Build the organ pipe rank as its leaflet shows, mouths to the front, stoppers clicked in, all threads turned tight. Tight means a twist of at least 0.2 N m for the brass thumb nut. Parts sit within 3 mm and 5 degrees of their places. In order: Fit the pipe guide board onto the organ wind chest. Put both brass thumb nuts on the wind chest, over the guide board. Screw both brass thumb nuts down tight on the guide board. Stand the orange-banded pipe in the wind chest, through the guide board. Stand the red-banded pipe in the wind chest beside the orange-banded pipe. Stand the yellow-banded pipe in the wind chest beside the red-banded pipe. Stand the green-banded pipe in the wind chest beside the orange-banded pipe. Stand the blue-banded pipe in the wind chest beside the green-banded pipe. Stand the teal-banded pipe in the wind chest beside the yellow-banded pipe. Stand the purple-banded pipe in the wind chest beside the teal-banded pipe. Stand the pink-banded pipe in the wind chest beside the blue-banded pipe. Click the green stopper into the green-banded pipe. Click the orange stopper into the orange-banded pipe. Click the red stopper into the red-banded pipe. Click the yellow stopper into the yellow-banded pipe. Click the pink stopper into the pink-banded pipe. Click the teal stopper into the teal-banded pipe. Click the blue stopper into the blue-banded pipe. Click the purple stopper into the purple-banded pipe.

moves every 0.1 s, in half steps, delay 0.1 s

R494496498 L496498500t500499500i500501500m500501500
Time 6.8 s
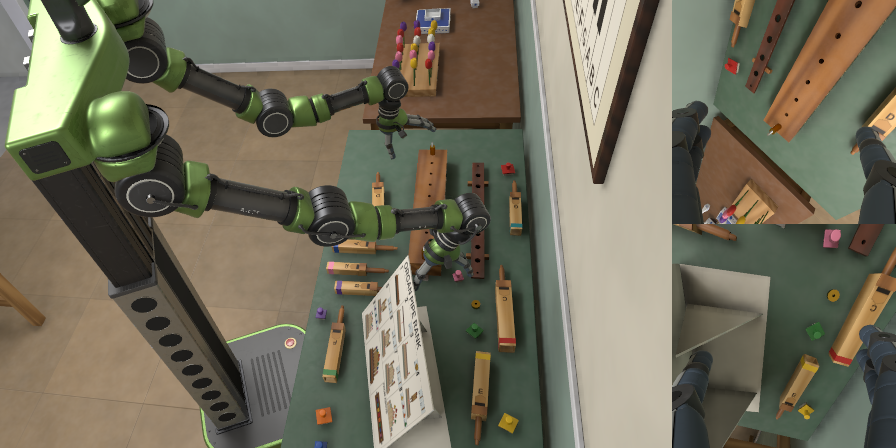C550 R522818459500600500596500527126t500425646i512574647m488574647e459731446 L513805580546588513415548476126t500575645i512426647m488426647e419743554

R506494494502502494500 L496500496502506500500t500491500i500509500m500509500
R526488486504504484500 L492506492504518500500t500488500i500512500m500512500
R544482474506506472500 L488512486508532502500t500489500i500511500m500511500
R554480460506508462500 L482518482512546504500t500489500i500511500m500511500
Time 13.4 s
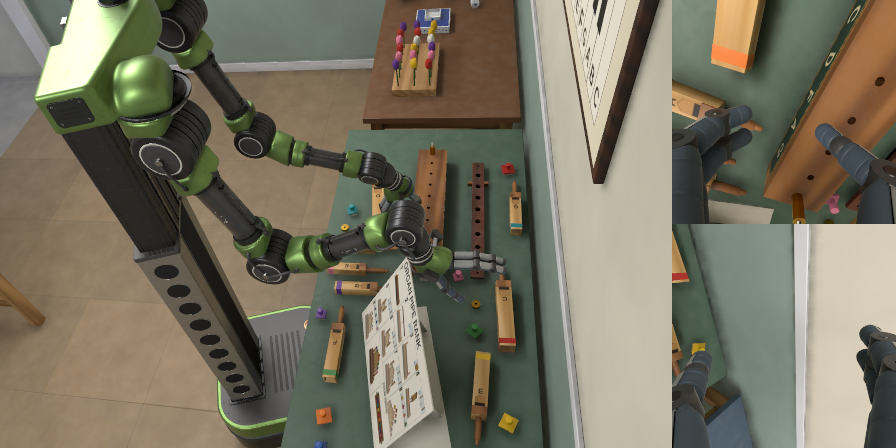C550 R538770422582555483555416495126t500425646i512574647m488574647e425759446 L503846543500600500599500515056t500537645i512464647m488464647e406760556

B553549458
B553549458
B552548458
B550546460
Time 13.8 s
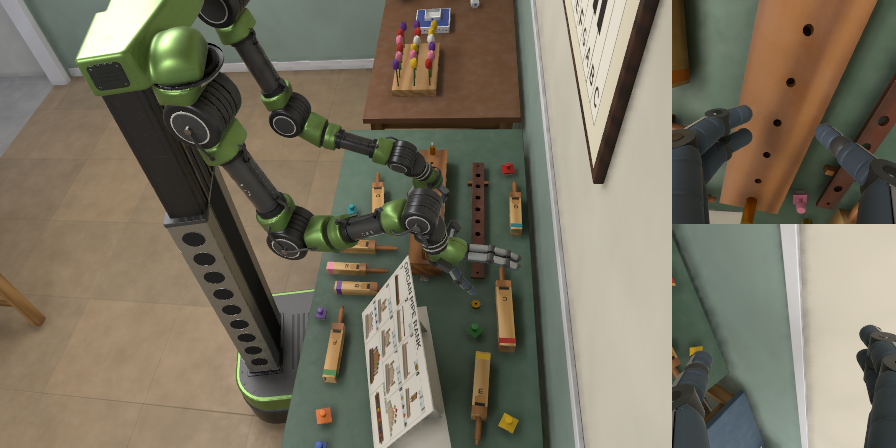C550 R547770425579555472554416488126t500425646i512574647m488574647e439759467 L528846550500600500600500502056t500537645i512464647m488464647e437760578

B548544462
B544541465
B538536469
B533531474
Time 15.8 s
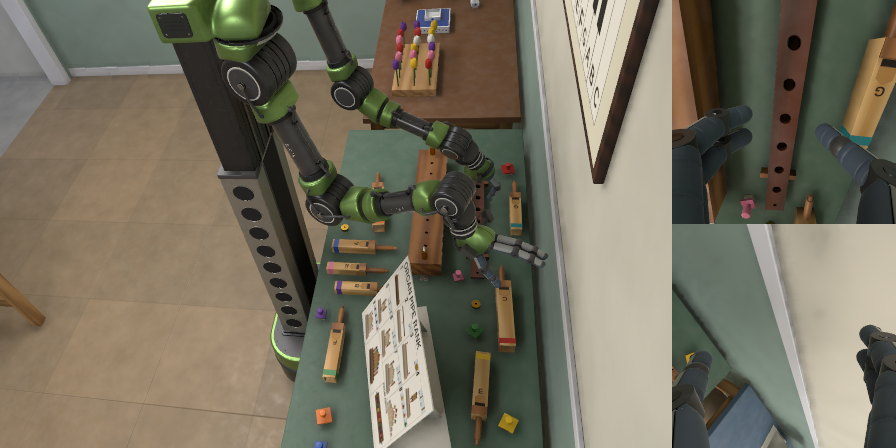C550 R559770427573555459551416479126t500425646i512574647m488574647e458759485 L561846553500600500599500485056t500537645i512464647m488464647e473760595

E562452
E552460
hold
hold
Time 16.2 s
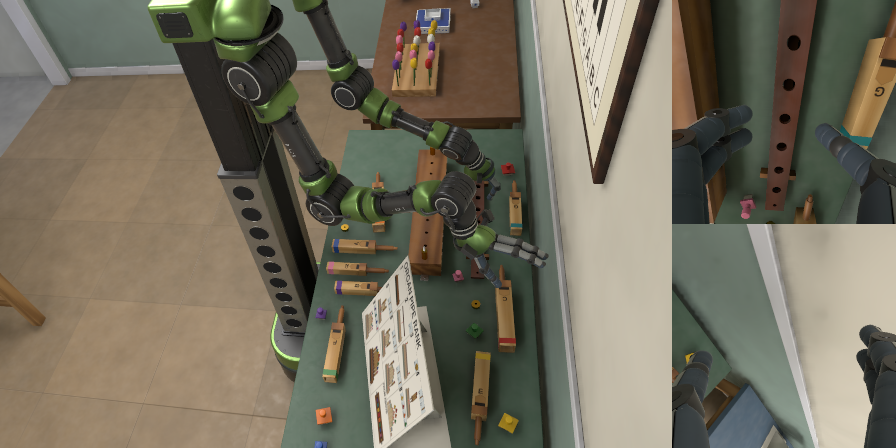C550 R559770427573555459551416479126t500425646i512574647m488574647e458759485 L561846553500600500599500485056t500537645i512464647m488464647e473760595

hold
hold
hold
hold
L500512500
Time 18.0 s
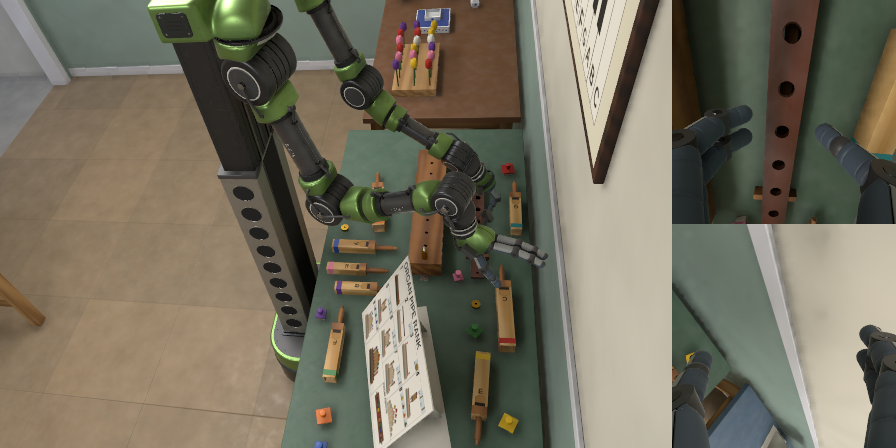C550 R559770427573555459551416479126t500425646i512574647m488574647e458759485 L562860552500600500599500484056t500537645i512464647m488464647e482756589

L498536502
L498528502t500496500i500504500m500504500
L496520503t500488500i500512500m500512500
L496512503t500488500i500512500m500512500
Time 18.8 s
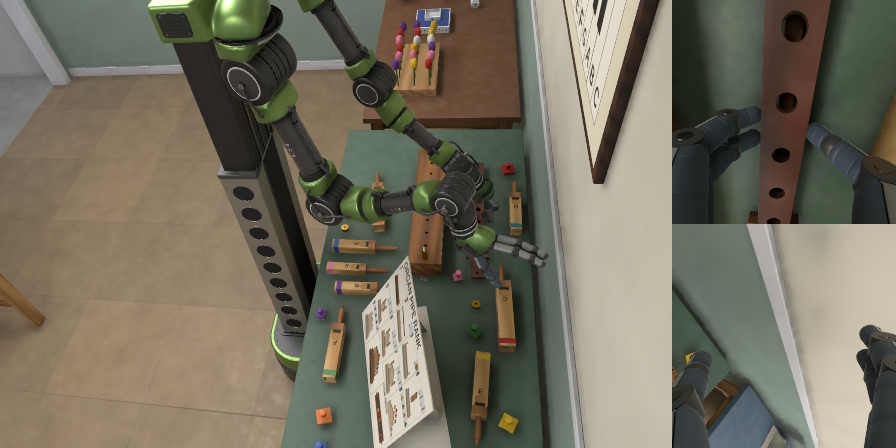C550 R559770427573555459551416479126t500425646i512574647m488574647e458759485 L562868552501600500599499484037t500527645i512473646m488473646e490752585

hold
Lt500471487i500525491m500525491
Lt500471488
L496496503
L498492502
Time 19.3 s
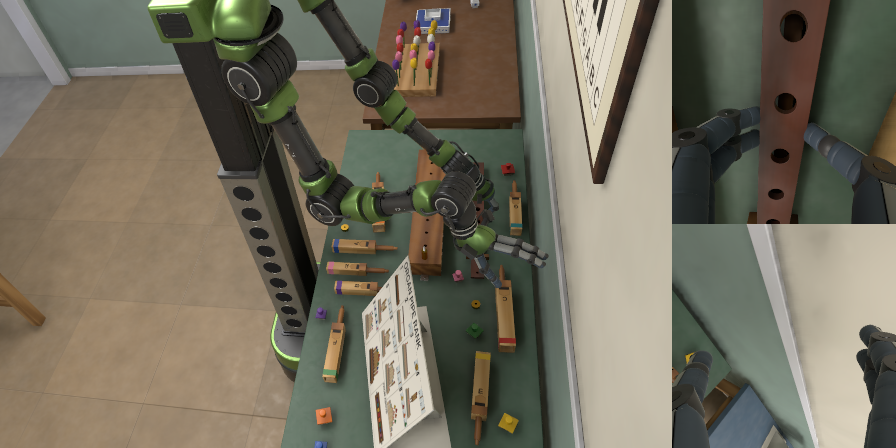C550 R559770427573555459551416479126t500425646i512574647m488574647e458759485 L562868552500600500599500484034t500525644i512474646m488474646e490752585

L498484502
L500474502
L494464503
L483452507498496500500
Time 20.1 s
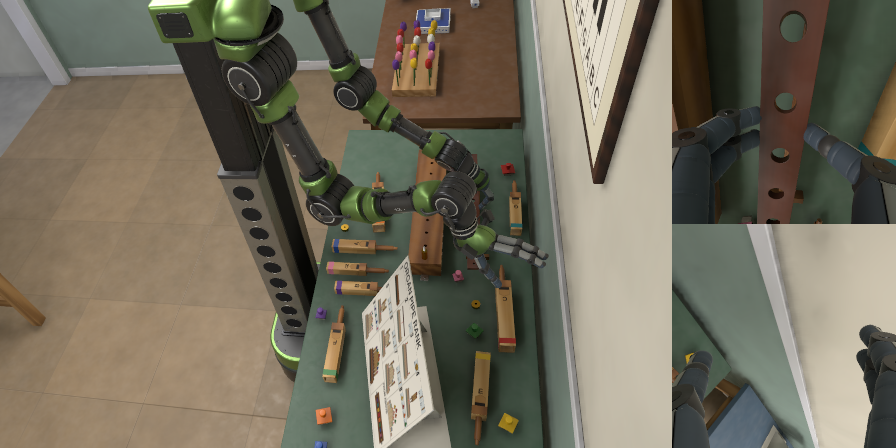C550 R559770427573555459551416479126t500425646i512574647m488574647e458759485 L557857554500600499599499487034t500525644i512474646m488474646e475760594

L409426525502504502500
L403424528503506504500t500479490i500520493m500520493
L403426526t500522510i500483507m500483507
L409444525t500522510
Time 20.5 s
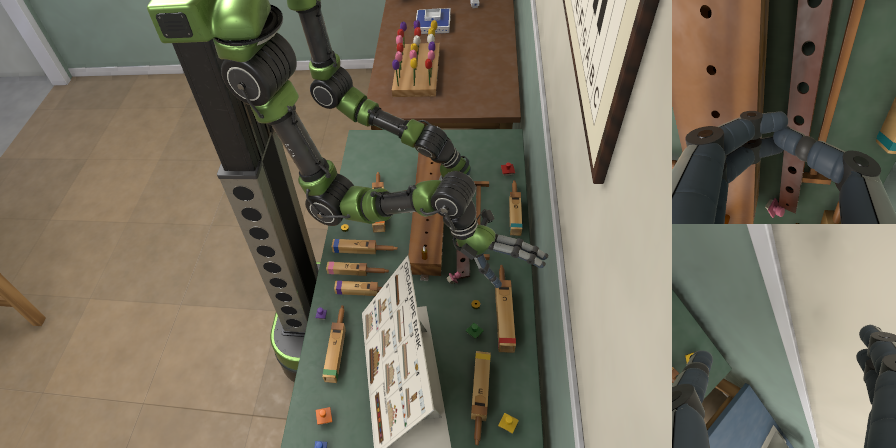C550 R559770427573555459551416479126t500425646i512574647m488574647e458759485 L540842558499600500599501484000t500502636i512493641m488493641e453764606

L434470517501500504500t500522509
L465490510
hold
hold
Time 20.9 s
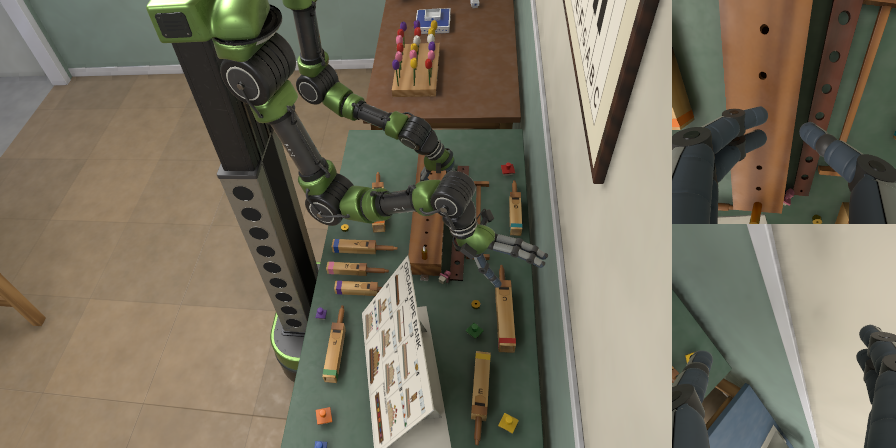C550 R559770427573555459551416479126t500425646i512574647m488574647e458759485 L532839560498600501599502484030t500524645i512477646m488477646e446763611

L502500500498488502500t500503500i500498500m500498500
L502500500494474503500t500511500i500489500m500489500
L504500497493458505500t500519500i500481500m500481500
L506500497491448508500t500524500i500475500m500475500
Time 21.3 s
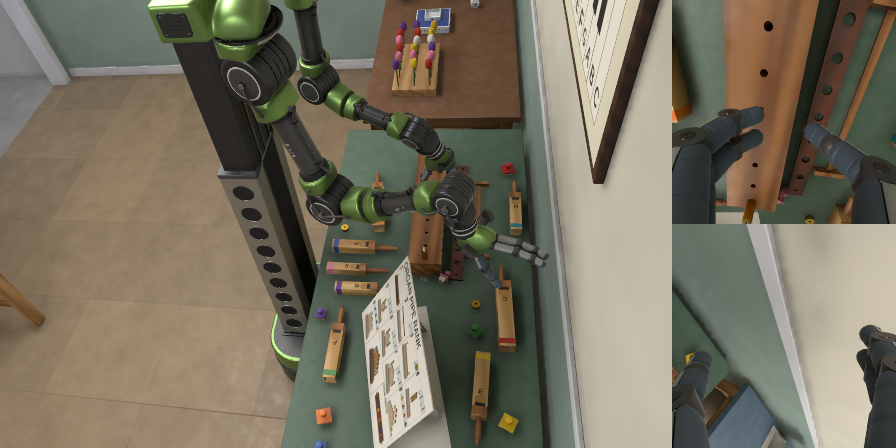C550 R559770427573555459551416479126t500425646i512574647m488574647e458759485 L532839560496600498600504496048t500533645i512468647m488468647e447763610

L509500494491438509500t500519500
L511500494489432510500
L511502494491428509500
L511502494489426510500
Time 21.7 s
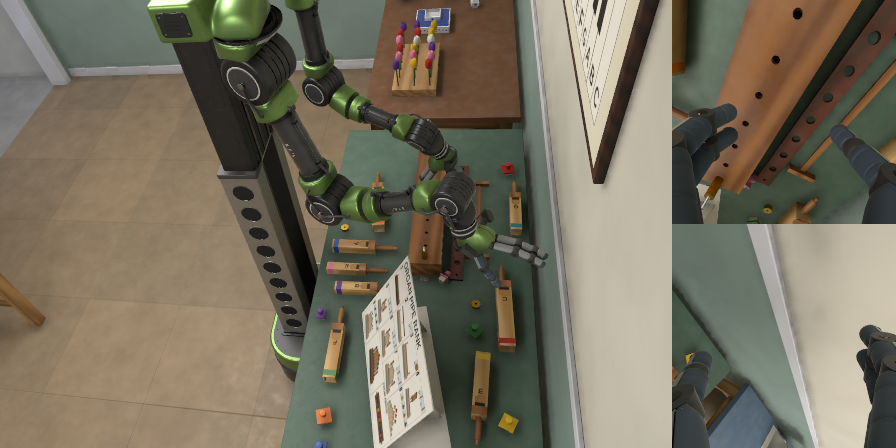C550 R559770427573555459551416479126t500425646i512574647m488574647e458759485 L534839559493599491596510528084t500551645i512450647m488450647e451764607

L509502494491426509500
L509500494491426508500
L509502494491428508500
L511502494491428508500
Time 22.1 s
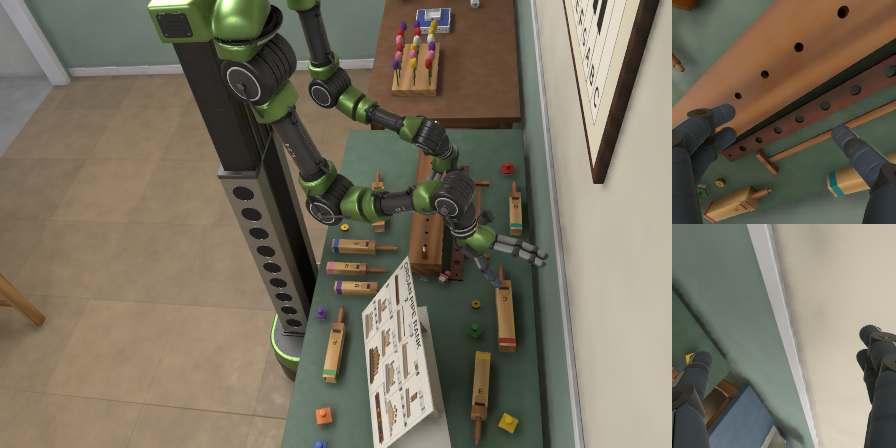C550 R559770427573555459551416479126t500425646i512574647m488574647e458759485 L536840557494598482574517565086t500552645i512450646m488450646e456763604

L509502494491426509500
L509502492491426509500
L509502492489426510500
L509502492489428510500
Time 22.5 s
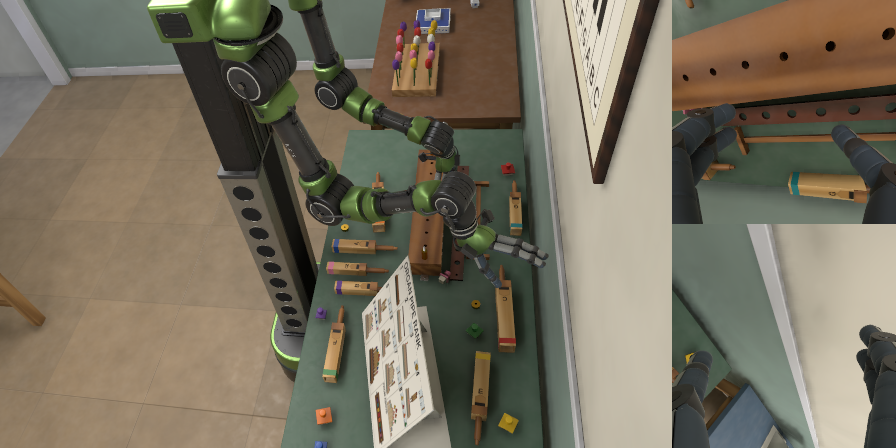C550 R559770427573555459551416479126t500425646i512574647m488574647e458759485 L538840556498597475539524589086t500552645i512450646m488450646e460763601

L509502494489428510500
L509502492489426510500
L509502492489426510500
L509504492489426510500
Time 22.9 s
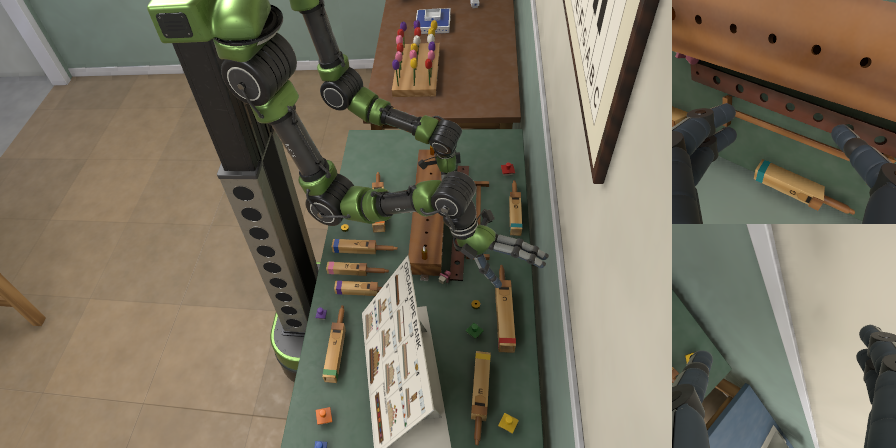C550 R559770427573555459551416479126t500425646i512574647m488574647e458759485 L540841554505595469498531595086t500552645i512450646m488450646e465762599

L511504494489428510500
L511504494489428510500
L511504494488428512500
L511502492488428512500
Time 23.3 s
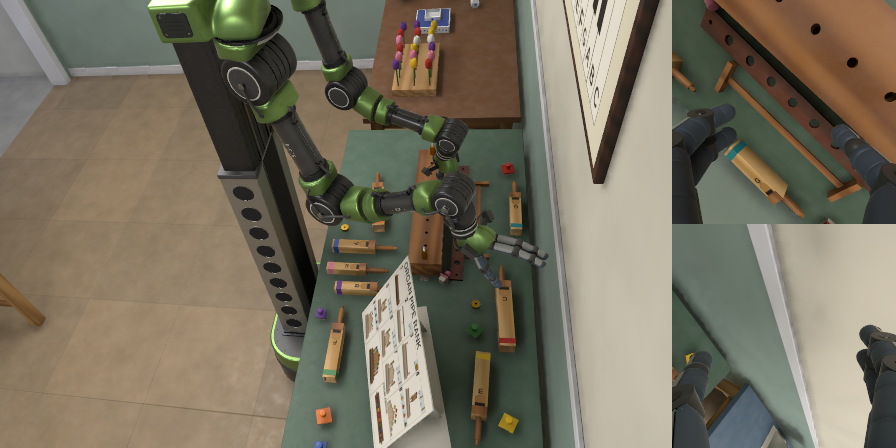C550 R559770427573555459551416479126t500425646i512574647m488574647e458759485 L542842553513594468457535583086t500552645i512450646m488449646e468761597

L513502492488428512500
L513502492488428512500
L513502494486428512500
L513504494486428512500
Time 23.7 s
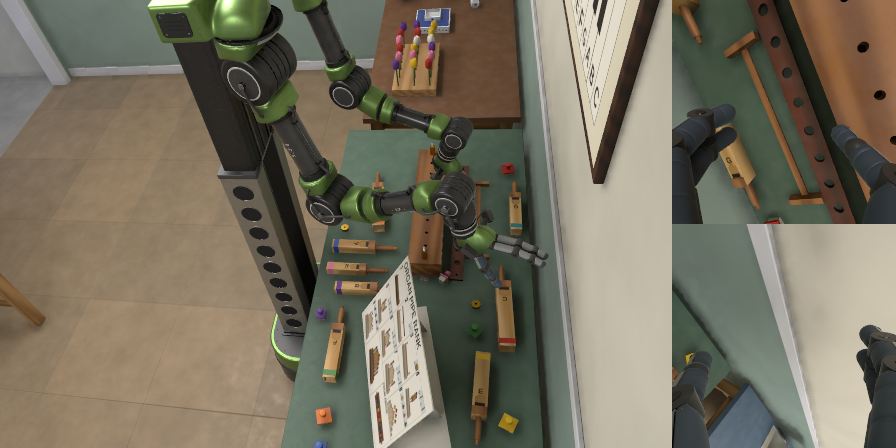C550 R559770427573555459551416479126t500425646i512574647m488574647e458759485 L545842551522592468421536550086t500552645i512450646m488449646e472761597

L513504492486428512500
L511506492486428512500
L511508492486428512500
L509510494486428512500
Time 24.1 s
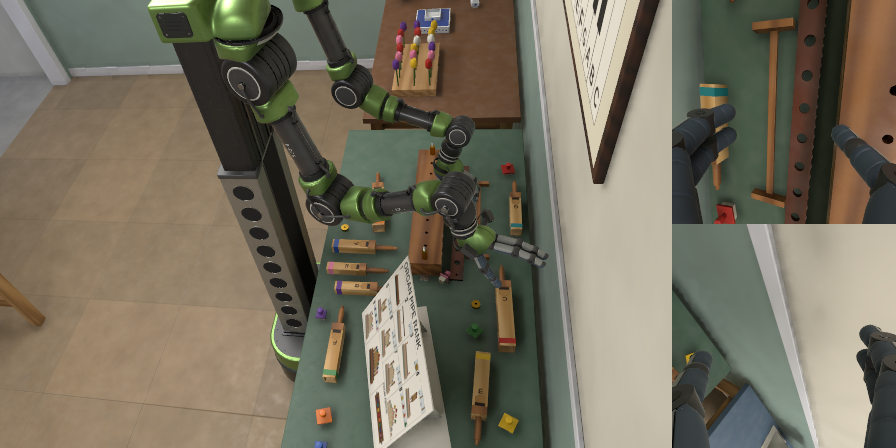C550 R559770427573555459551416479126t500425646i512574647m488574647e458759485 L547843549528592472406532510086t500552645i512450646m488449646e473761597

L509512494486428512500
L507516495484428513500
L507520495484428513500
L505524495483428511500
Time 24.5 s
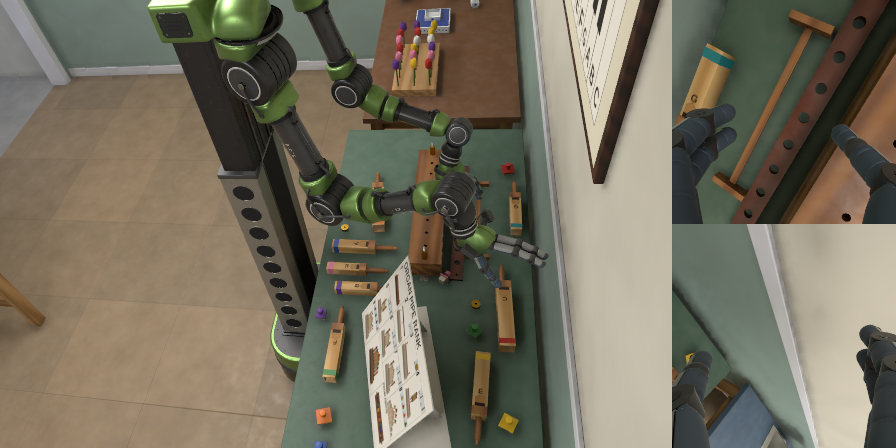C550 R559770427573555459551416479126t500425646i512574647m488574647e458759485 L549846548531592476407525473086t500552645i512450646m488449646e473761598

L505528495483428511500
L505534495483428509500
L501540496483428509500
L498544498485428506500
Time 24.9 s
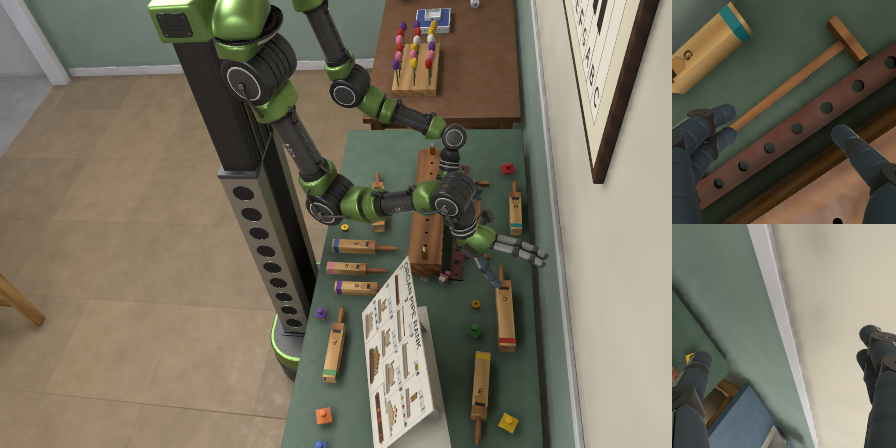C550 R559770427573555459551416479126t500425646i512574647m488574647e458759485 L550852547535592483429514430086t500552645i512450646m488449646e471761599

L492546499485432506500
L490546502486438504500
L486542502488446504500
L484536503492456503500
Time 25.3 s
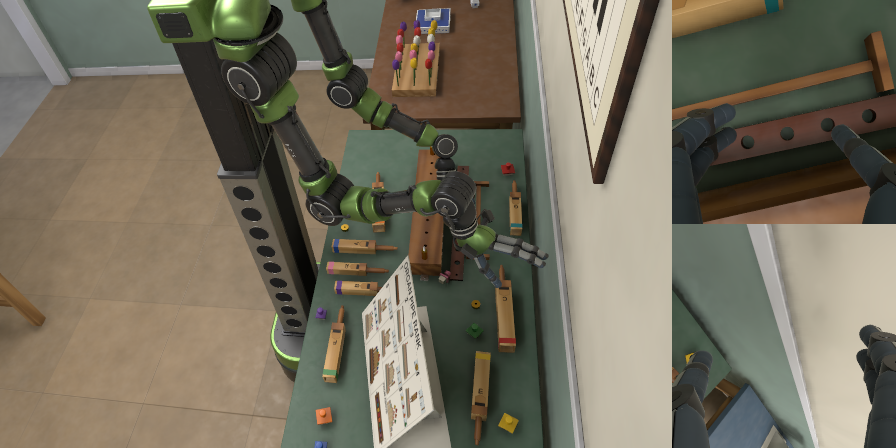C550 R559770427573555459551416479126t500425646i512574647m488574647e458759485 L549859547536592489457506410086t500552645i512450646m488449646e469762599

L488524502494472501500
hold
hold
hold
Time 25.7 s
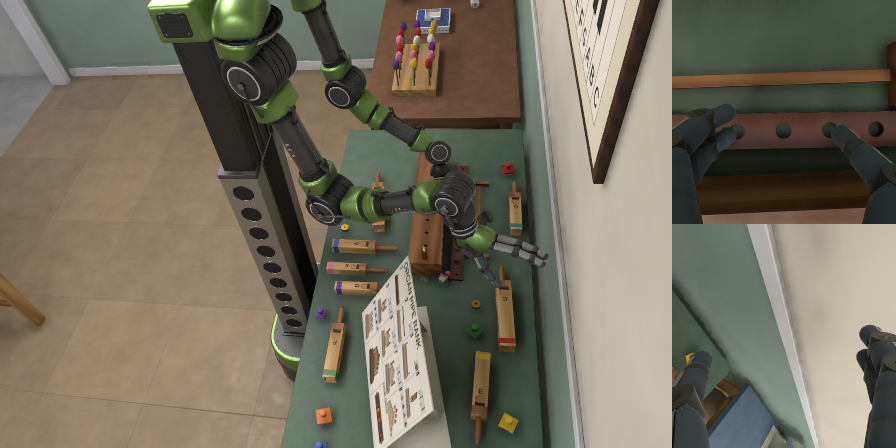C550 R559770427573555459551416479126t500425646i512574647m488574647e458759485 L548863547537592492472503404086t500552645i512450646m488449646e468762599

L498498502
hold
L498504502
L498514500500500502500
L498522500501500504500
L498526500
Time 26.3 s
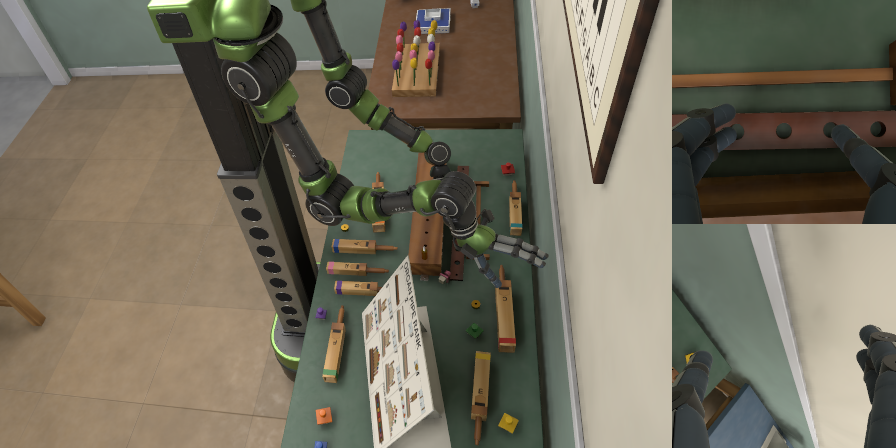C550 R559770427573555459551416479126t500425646i512574647m488574647e458759485 L548865547536593492471503404086t500552645i512450646m488449646e469761599

L500522502
L498520502
L498514502
L498510500
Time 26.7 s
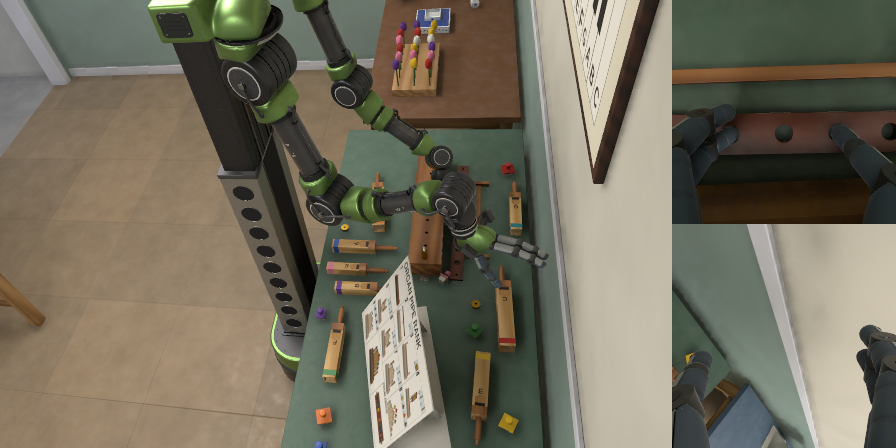C550 R559770427573555459551416479126t500425646i512574647m488574647e458759485 L548869547536593492472502404086t500552645i512450646m488449646e473760597

L498506500
L498504500
hold
hold
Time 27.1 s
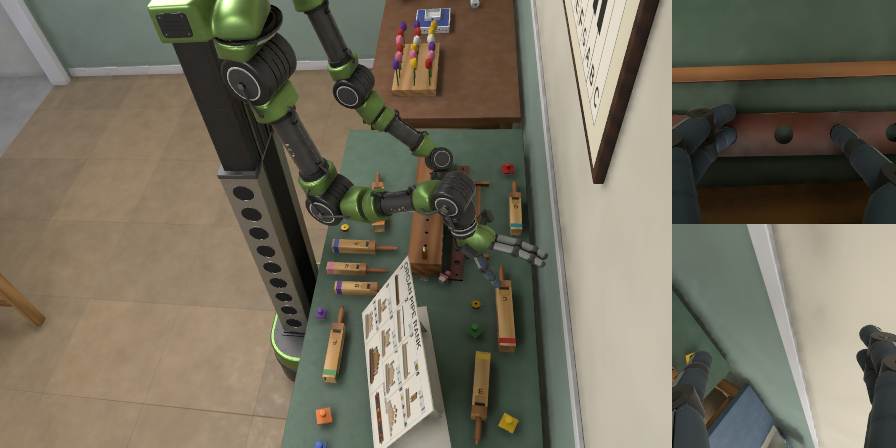C550 R559770427573555459551416479126t500425646i512574647m488574647e458759485 L548870547536593492471503404086t500552645i512450646m488449646e474760596

hold
Lt500496500i500503500m500504500
Lt500495500i500504500
Lt500489500i500509500m500509500
Lt500488500i500509500m500511501
Lt500488500i500509500m500513501
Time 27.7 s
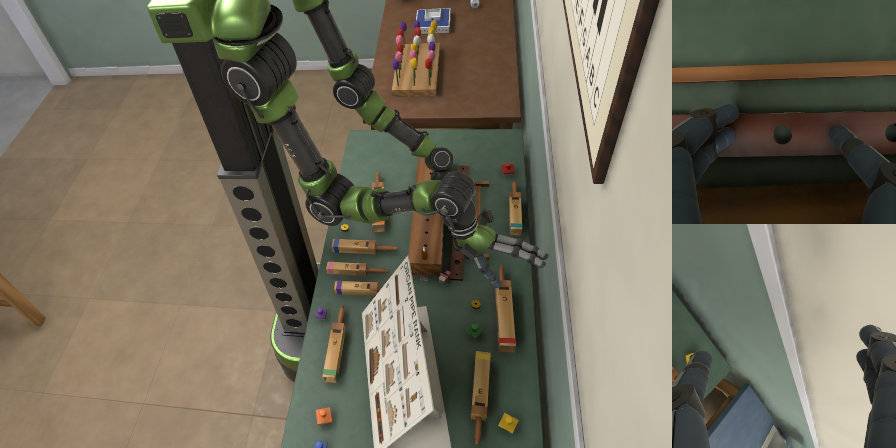C550 R559770427573555459551416479126t500425646i512574647m488574647e458759485 L548870547536593492471503404080t500548645i512453646m488449646e474760596

L499500504t500491500i500505500m500512501
L497500509t500495500i500499500m500510500
L499500516
L500498522t500496500i500497500m500508500
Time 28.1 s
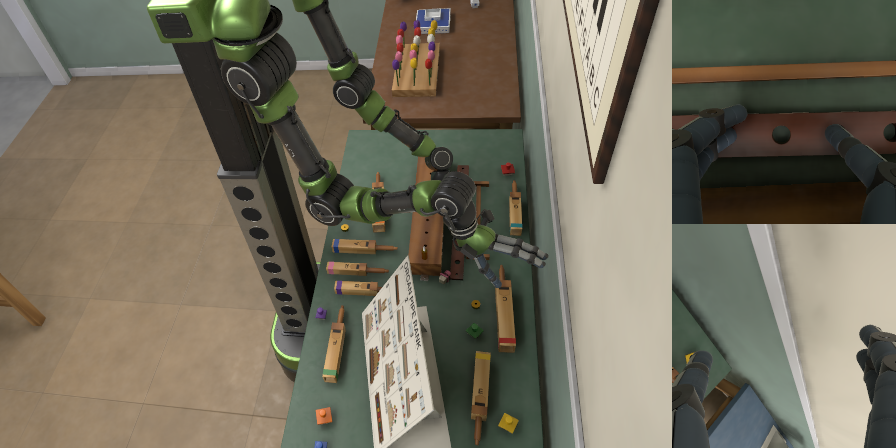C550 R559770427573555459551416479126t500425646i512574647m488574647e458759485 L548870548536593492471503404075t500546645i512459647m488450646e474760596

L500498526t500497500i500499500m500507500
L500496526i500499500m500505500
L500490522t500498500i500499500
L499482518t500497500m500504500
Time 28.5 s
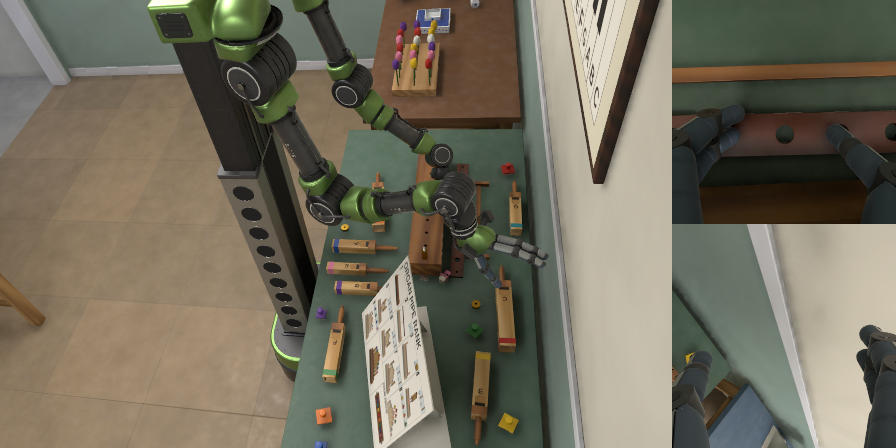C550 R559770427573555459551416479126t500425646i512574647m488574647e458759485 L548869551536593491471502404074t500547645i512457647m488453646e473761598

L500474512t500502500i500496500m500498500
L499468506t500503500
L498474502
hold
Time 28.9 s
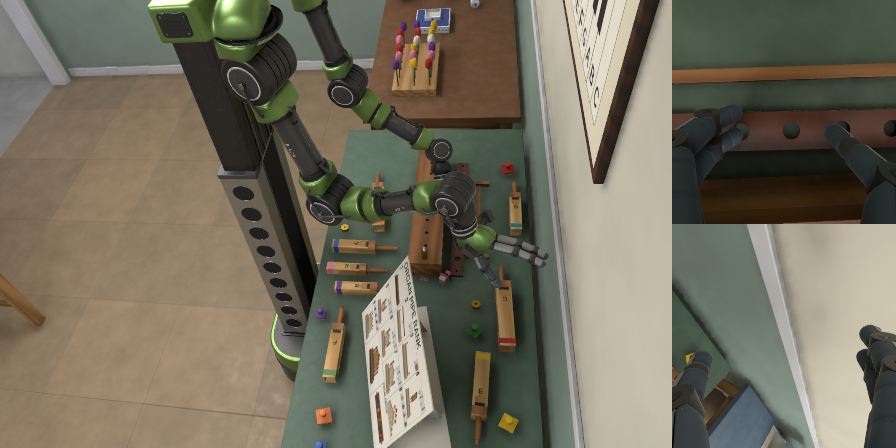C550 R559770427573555459551416479126t500425646i512574647m488574647e458759485 L548866553535593492471502404075t500547645i512455647m488455646e469762600

hold
hold
hold
hold
L503498522510498498500
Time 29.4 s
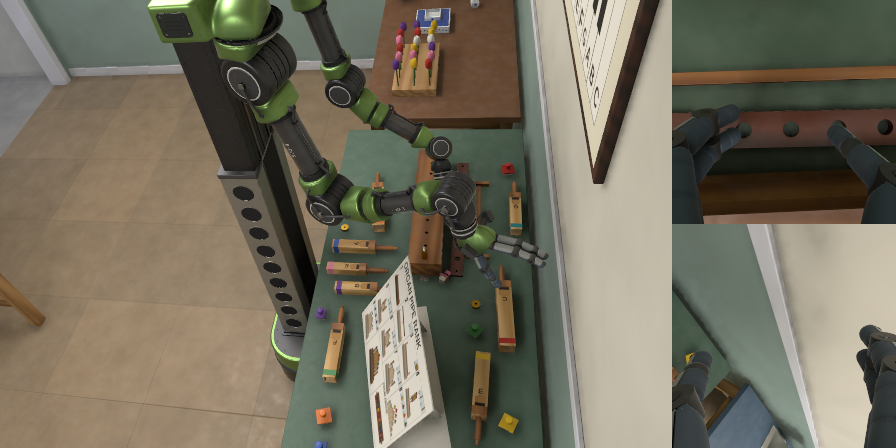C550 R559770427573555459551416479126t500425646i512574647m488574647e458759485 L548864553535593492471502404078t500548645i512453647m488453646e468762601

L506498539518498499500
L508498551524496500500
L508502549524496500500
L505508534
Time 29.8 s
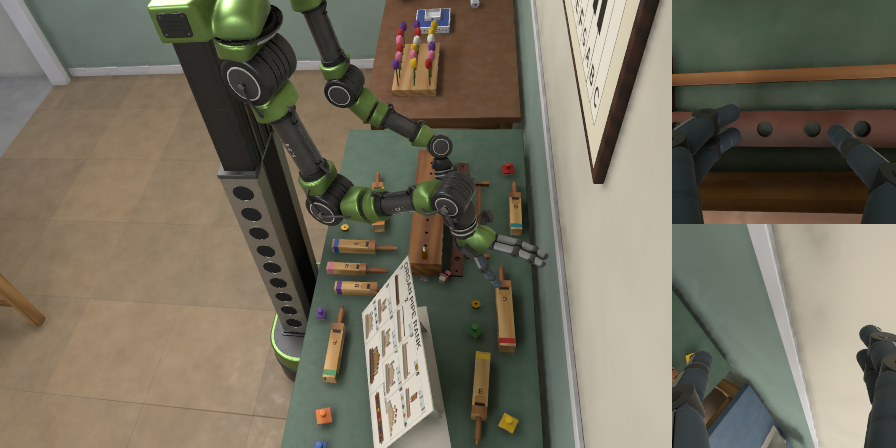C550 R559770427573555459551416479126t500425646i512574647m488574647e458759485 L550864560536593503473513405078t500548645i512453647m488453646e467762601

L501516518510498500500
L499518506
L498516502502500500500
L498512500
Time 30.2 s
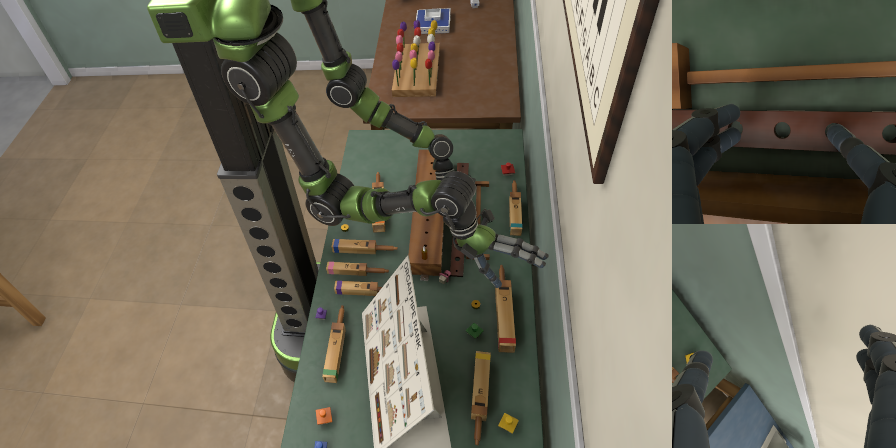C550 R559770427573555459551416479126t500425646i512574647m488574647e458759485 L550867563535593507474518405078t500548645i512453647m488453646e469762600

L498510502
L501504506
L500502514
L502500528
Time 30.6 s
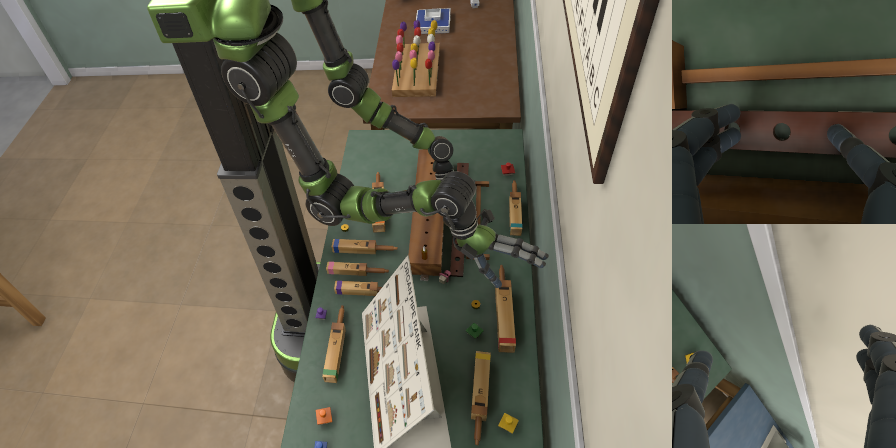C550 R559770427573555459551416479126t500425646i512574647m488574647e458759485 L550868563536593507474518405078t500548645i512453647m488453646e470761600

L505500544
L508498565
L514498585t500499500
L517500605
